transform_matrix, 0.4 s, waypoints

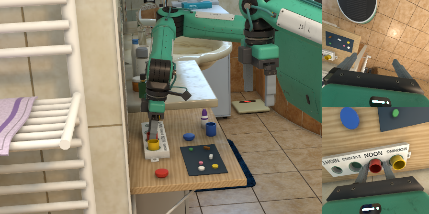R 594 -73 39, 16 -2 -99, 15 99 0, 45. L 419 342 280, 0 0 -100, 0 100 0, 110. Camera 893 1429 661, -20 -92 -33, -97 23 -5
right matrix: -0.975 0.154 0.161 0.594 0.152 0.988 -0.025 -0.073 -0.163 0.000 -0.987 0.039; gripper: 0.045
left matrix: -1.000 -0.001 -0.003 0.419 -0.001 1.000 0.000 0.342 0.003 0.000 -1.000 0.280; gripper: 0.110

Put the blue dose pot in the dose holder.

right matrix: -0.975 0.154 0.162 0.568 0.152 0.988 -0.024 -0.077 -0.163 0.001 -0.987 0.067
left matrix: -1.000 -0.001 -0.001 0.419 -0.001 1.000 0.001 0.342 0.001 0.001 -1.000 0.280
